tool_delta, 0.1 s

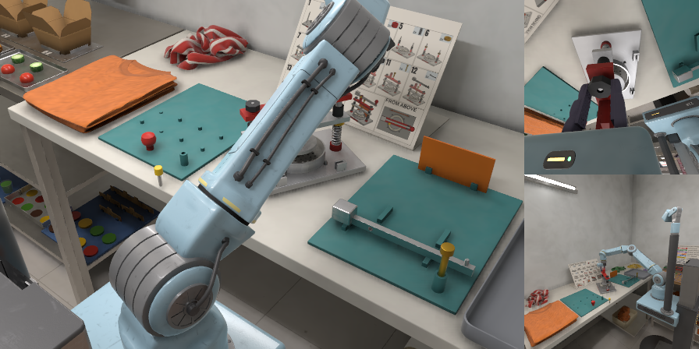R 162 547 1060, 1 100 0, 48 0 -88, 29. Base. Camera 1580, -1 59 81, 100 2 0

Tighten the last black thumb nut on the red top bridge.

R498500500500500519472 B500500500
